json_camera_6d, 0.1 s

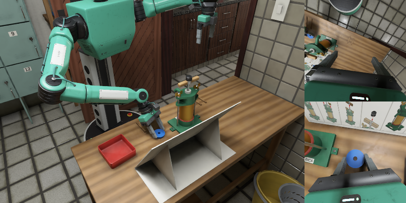R 31 151 1062, 45 85 27, -57 50 -65, 56. L 278 -333 1118, 3 81 59, 69 -44 57, 110. Base. Camera 768, -3 -81 -59
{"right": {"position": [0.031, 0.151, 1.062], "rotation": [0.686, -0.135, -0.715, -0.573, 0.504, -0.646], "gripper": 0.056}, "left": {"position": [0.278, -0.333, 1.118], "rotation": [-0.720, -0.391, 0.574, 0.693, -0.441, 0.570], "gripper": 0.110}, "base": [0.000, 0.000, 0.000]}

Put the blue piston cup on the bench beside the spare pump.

{"right": {"position": [0.030, 0.154, 1.064], "rotation": [0.690, -0.125, -0.713, -0.574, 0.507, -0.643], "gripper": 0.046}, "left": {"position": [0.278, -0.329, 1.116], "rotation": [-0.741, -0.403, 0.537, 0.671, -0.450, 0.589], "gripper": 0.110}, "base": [0.000, 0.000, 0.000]}
